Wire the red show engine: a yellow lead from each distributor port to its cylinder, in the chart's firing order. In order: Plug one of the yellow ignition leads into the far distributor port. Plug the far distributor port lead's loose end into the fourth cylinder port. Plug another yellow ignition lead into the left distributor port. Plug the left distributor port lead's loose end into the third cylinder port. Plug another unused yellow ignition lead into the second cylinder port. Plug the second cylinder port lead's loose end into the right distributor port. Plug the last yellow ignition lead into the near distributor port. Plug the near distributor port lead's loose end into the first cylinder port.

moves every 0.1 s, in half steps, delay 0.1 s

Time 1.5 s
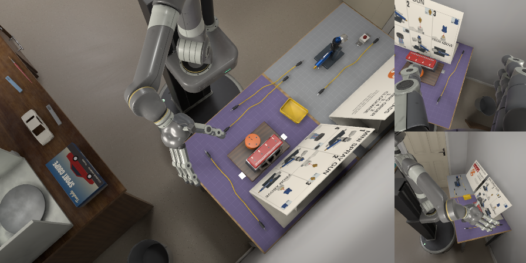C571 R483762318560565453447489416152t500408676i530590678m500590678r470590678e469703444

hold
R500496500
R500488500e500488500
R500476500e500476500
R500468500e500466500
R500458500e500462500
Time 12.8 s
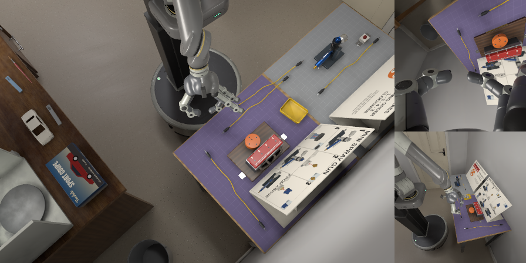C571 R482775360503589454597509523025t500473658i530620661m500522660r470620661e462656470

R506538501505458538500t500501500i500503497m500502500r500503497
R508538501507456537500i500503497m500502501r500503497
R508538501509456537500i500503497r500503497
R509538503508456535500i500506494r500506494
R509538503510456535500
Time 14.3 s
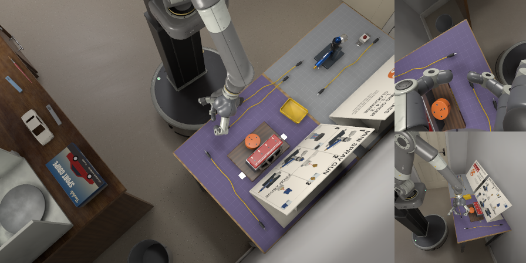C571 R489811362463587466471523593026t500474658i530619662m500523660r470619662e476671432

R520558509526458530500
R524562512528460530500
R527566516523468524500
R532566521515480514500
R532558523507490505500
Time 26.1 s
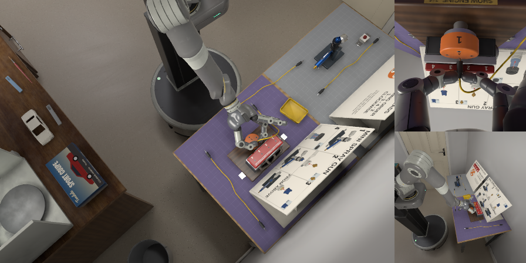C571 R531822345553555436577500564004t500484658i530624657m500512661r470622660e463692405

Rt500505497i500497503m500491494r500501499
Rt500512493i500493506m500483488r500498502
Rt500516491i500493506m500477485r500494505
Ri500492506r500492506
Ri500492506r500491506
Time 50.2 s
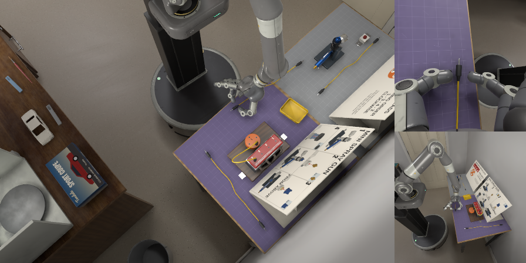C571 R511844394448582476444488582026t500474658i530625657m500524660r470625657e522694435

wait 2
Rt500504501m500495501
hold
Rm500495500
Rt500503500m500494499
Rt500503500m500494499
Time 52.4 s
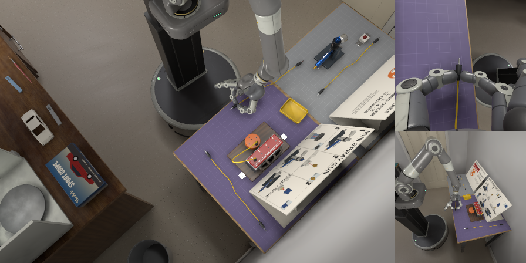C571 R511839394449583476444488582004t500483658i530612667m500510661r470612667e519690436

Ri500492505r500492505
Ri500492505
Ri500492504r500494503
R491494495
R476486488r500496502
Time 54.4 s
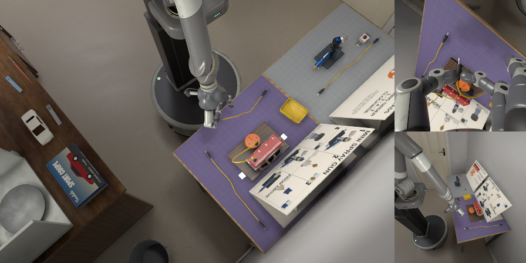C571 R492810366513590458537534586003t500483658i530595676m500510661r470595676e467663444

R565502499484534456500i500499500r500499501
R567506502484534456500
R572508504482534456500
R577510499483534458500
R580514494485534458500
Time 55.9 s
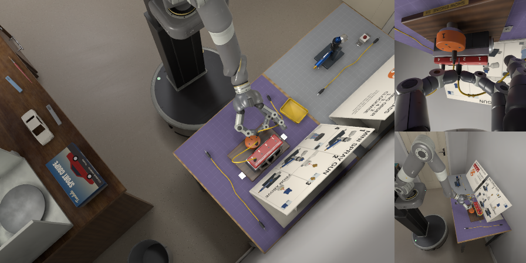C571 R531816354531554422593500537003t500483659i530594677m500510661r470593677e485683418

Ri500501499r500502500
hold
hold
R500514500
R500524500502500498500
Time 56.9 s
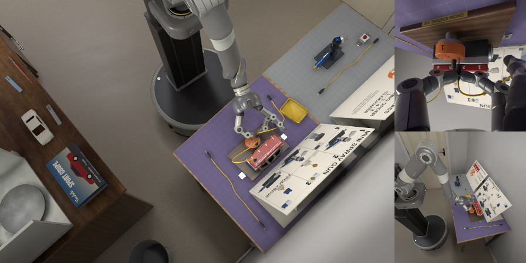C571 R531822354532555422593499537003t500483659i530593677m500510661r470593677e487688414

R500514500t500510495i500501500m500484491r500501499
R500512500t500511494m500482489
Rt500513492i500501500m500480487
Rt500515491m500478485
Rt500516490m500476483
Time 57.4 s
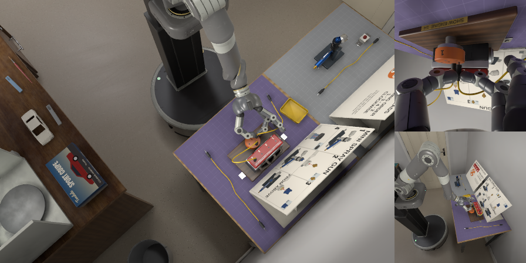C571 R531824354532554422593499537003t500483659i530594676m500510661r470594677e488690412

Rt500517489m500473481
R500504500500502500500i500501499m500475482r500502499
R500502500t500511493i500510495m500484488r500511495
Rt500502498i500523486m500500496r500520489
Rt500496500i500522486m500509499
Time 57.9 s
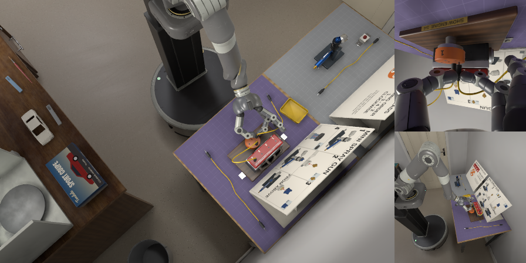C571 R531824354531554422593500537003t500483659i530597675m500510661r470598675e488690413

R502498500i500516489m500510500r500516489
R504494497t500495500i500510492m500509501r500514489
R503490493500498502500t500498499i500507494m500503500
R502492489
R502494489500500500500m500499500
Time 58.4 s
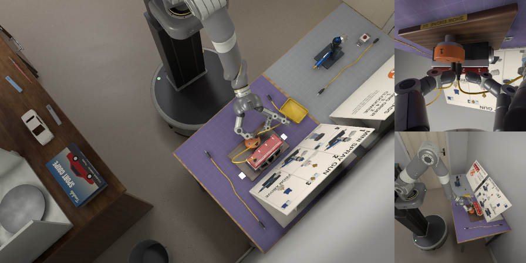C571 R531823353531555422593500537017t500479658i530622659m500520660r470623658e488689413

R501498494
Rt500500501
hold
hold
Rt500505500m500495500
hold
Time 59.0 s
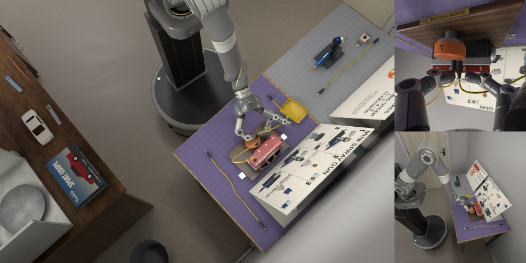C571 R531822352531555422593500537016t500479658i530624657m500519660r470625657e488688414

Rt500505500m500495500
Rt500504500m500495500
Rt500504500m500495500
Rt500498500m500495500
Rt500503497i500499502m500493496r500499501
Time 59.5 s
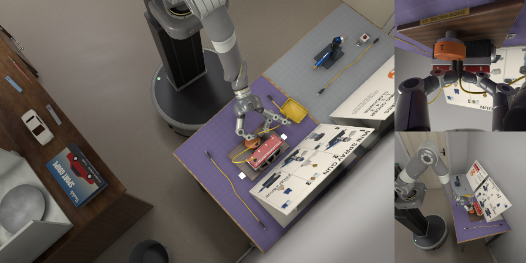C571 R531822352531555422593500537004t500485659i530624657m500512661r470625657e487688414

Rt500510494i500496504m500484490r500496504
Rt500516490i500493506m500478484r500492507
Rt500516491i500493506m500477485r500491507
Ri500492506m500478485r500492507
Ri500492506r500492506
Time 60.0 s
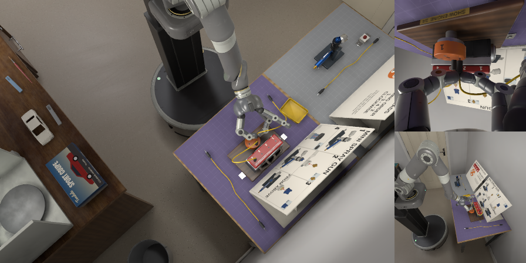C571 R531822352531555422593500537000t500486657i530619662m500509659r470618663e487688414

Ri500492506m500477485r500492505
Ri500492505r500492505
R500502500i500492505r500494504
R500506500t500515491i500493504r500493504
R500512500i500493504r500495503
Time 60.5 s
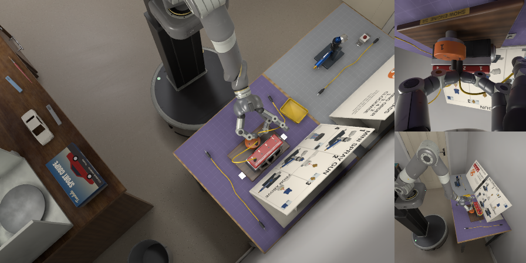C571 R531822352531555422593500537000t500486657i530605671m500509659r470606671e487688414

R500516500
R500518500i500495502r500498501
R500522500e499518484
R500518500i500497501e499518484
R500518502i500497501r500498500e502514487
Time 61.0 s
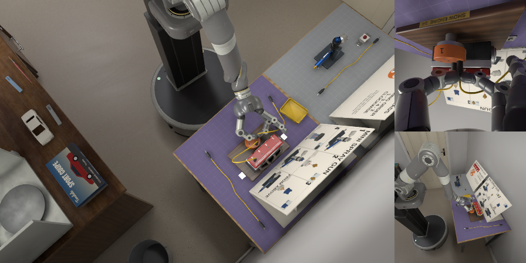C571 R531824352531554422593500537000t500486657i530597675m500509659r470600674e488690412

R500516502
R500510502r500497501
R500504502r500496502
hold
hold
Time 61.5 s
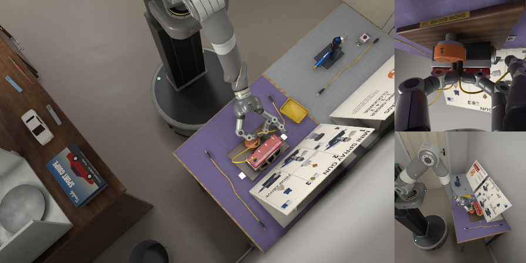C571 R531823352531555422593500537000t500486657i530595676m500509659r470596676e487690412

Rt500514492i500501500m500478486r500501500
Rt500507496i500510495m500488492r500510495
Rt500495499i500517491m500505498r500517491
Rt500488502i500524484m500514501r500526482
Rt500487502i500518487m500515501r500520486
Rt500489503i500513490r500513490
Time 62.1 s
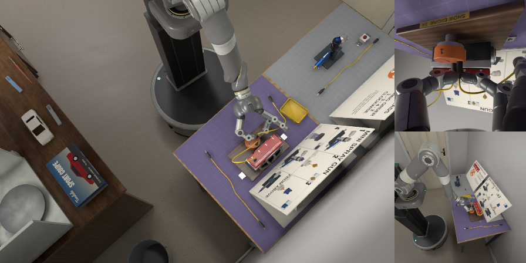C571 R531824352531555422593500537008t500482657i530612667m500514658r470612667e487690412

Rt500496500m500504501
Rt500500499
hold
hold
hold
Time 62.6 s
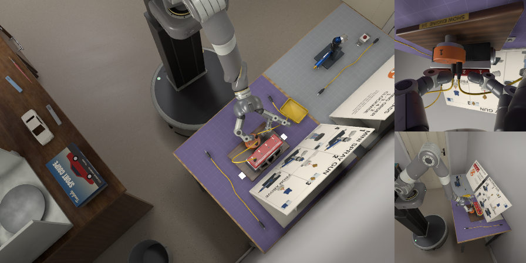C571 R531824352531555422593500537026t500474658i530625657m500524660r470624658e488690412

hold
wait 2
R499496504
R493486517
R487474531502500502500
R483460542511500504500
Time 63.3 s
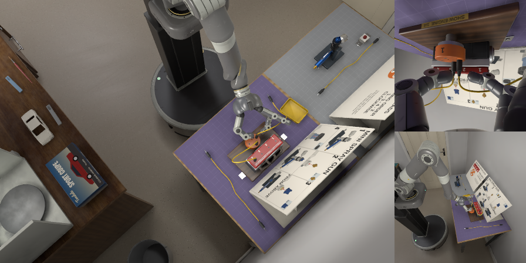C571 R531823353531555422593500537026t500474658i530625657m500524660r470624658e487689413

R482454546519498507500e466426573
R487458541528496511500e457428579
R492466534533496513500
R495472529533498513500
R500484522526498510500
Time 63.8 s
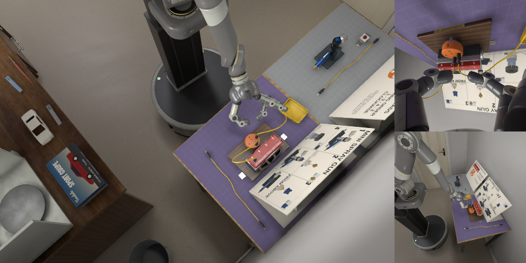C571 R526812365527573437592500539026t500474658i530625657m500524660r470624658e479671431

R505494517519498507500
R504500511517498505500
R504500511515498505500
R504498513513500506500
R504498513513500506500
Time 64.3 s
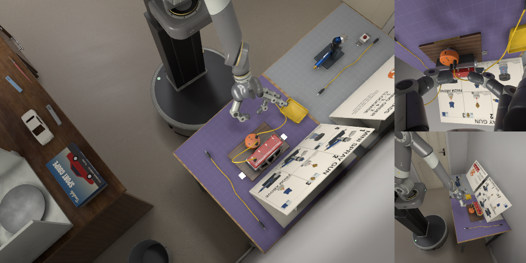C571 R527811370523583450591499541026t500474658i530625657m500524660r470624658e481666441

R504500513515498505500
R506502511515498503500
R506504509513498504500
R506504509513498506500
R508504509513500506500
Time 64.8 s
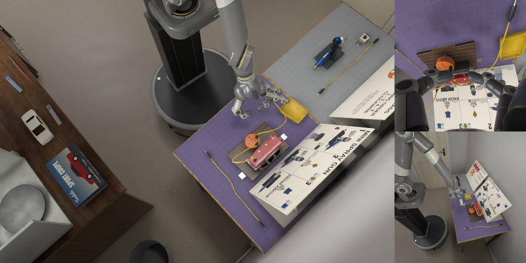C571 R528811374520591463590497542026t500474658i530625657m500524660r470624658e490666449

R506504509513500506500
R504504510513498506500
R505504507513498506500
R506506509513500506500e518510497
R513510516524498510500e519516482
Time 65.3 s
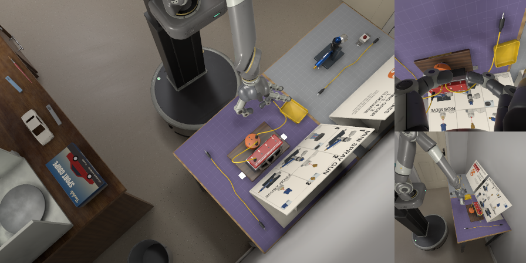C571 R530812377515596475590497543026t500474658i530625657m500524660r470624658e500669453

R519516527541496515500e532530464
R524524530550494520500e546548449
R528528530554494519500e554562440
R528530532554496519500
R530536533554494519500
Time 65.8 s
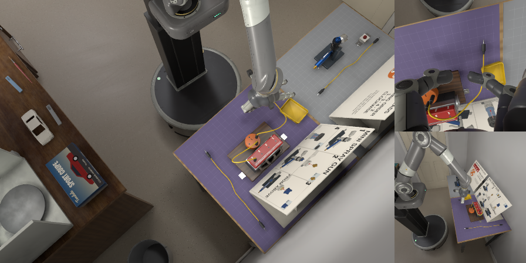C571 R535817385502599510589494545026t500474658i530625657m500524660r470624658e510678443

R534544535554494519500
R541550537552496519500
R543556537537496514500
R541558535519498505500
R534548531508500501500
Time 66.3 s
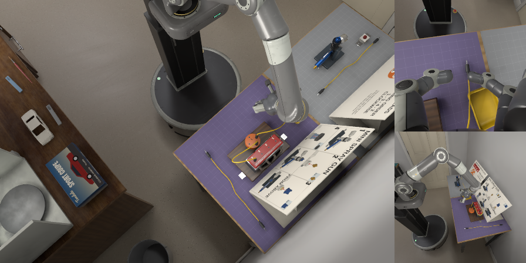C571 R544829395483584552588490546026t500474658i530625657m500524660r470624658e523705426

R526536522
R514522510
R505508503
hold
hold
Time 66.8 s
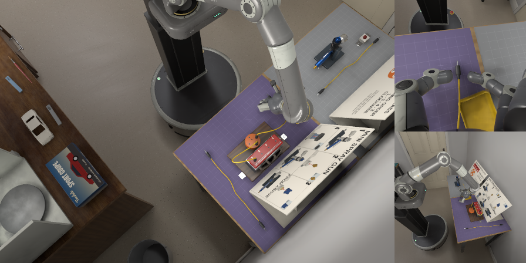C571 R550837400482582555588489546026t500474658i530625657m500524660r470624658e527712424

R500502502491496495500e507484519
R501504504483490493500
R501502508479488494500
R499504506479488494500
R498510502485492497500
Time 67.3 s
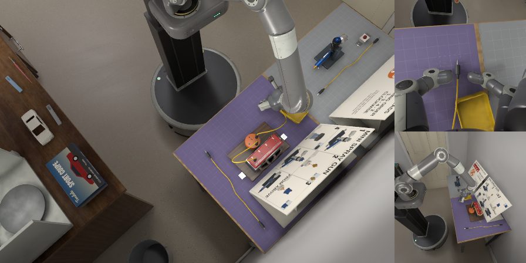C571 R550838401483589543584491553026t500474658i530625657m500524660r470624658e529707430

R500516502
R500522500
R500522500
R500516500
R500510500
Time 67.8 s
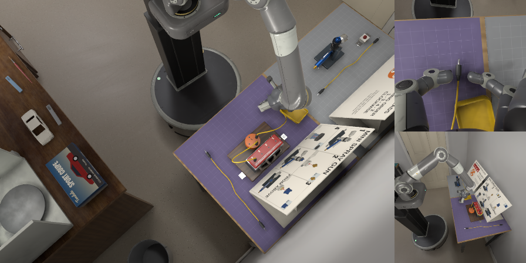C571 R550843401483591539583492555026t500474658i530625657m500524660r470624658e530706432

hold
hold
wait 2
Rt500504500m500496500
Rt500505500m500495500
Rm500495500
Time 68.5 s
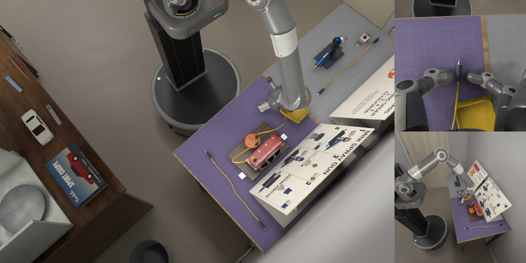C571 R550844401483591538583492555023t500476658i530625657m500522660r470624658e530707432

Rt500503501m500495500
Rt500503500m500495500
Rt500503500m500495500
Rt500504500m500495500
Rt500504500m500495500
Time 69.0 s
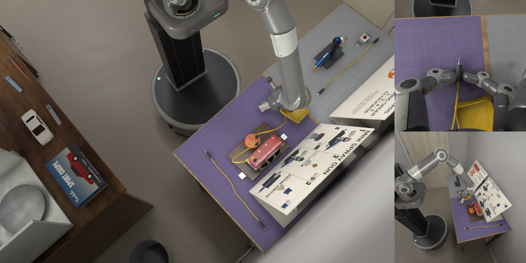C571 R550844401483591538583492555010t500481658i530625657m500514660r470624658e530707432

Rt500504500m500495500
Rt500500499m500499499
Rt500504497i500498502m500492495r500499501
Rt500509494i500494505m500484490r500495504
Rt500512493i500492506m500481488r500492507
